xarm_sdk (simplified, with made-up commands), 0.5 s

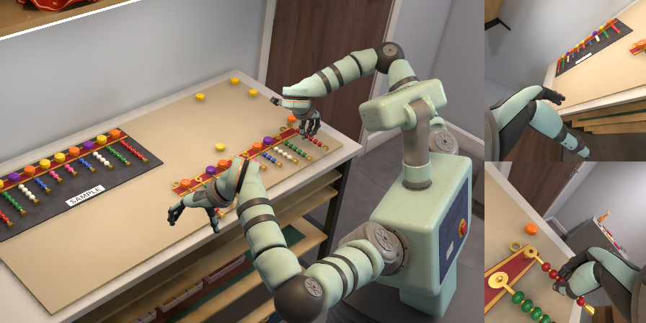R 502 -277 51, 0 0 -100, -26 -97 0, 10, tips 13 27 104, 17 50 106, 3 51 105. L 475 374 181, 0 0 -100, -96 -29 0, 81, tips 13 10 103, 18 -89 104, 3 -90 105. Base. Camera -113 1316 1227, 36 -70 -61, -85 -52 9
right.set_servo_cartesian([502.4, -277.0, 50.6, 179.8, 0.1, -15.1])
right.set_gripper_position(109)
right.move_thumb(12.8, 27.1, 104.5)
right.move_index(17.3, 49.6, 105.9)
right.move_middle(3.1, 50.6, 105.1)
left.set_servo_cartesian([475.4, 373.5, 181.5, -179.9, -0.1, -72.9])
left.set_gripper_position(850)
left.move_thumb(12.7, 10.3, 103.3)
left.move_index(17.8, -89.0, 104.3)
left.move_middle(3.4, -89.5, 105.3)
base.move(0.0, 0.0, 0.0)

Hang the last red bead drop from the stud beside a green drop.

right.set_servo_cartesian([501.5, -278.1, 33.8, 179.8, 0.1, -15.2])
right.set_gripper_position(0)
right.move_thumb(14.9, 43.8, 98.7)
right.move_index(16.7, 36.7, 100.9)
right.move_middle(3.7, 46.1, 103.4)
left.set_servo_cartesian([475.6, 373.3, 181.4, -179.9, -0.1, -72.9])
